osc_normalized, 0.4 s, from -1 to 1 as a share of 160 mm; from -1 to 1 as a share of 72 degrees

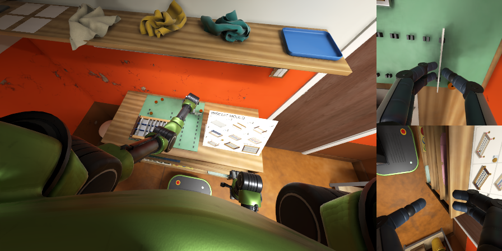R 186 -223 971, 38 0 -93, 93 -1 38, 45, tips 0 -32 130, 12 31 130, -12 30 130. L 678 77 888, 0 0 -100, 100 -1 0, 8, tips 0 13 146, 12 -12 146, -12 -12 146. Base. Camera 95 11 1754, 45 8 -89, 18 -98 0

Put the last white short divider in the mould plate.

[0.000, 0.000, 0.000, 0.000, 0.000, 0.000, 0.28, 0.000, 0.000, 0.000, 0.000, 0.000, 0.000, 0.000, 0.000, 0.000, 0.004, 0.002, -0.121, -0.005, -0.007, 0.006, 0.88, 0.000, 0.000, 0.000, 0.000, 0.000, 0.000, 0.000, 0.000, 0.000, 0.000, 0.000, 0.000]
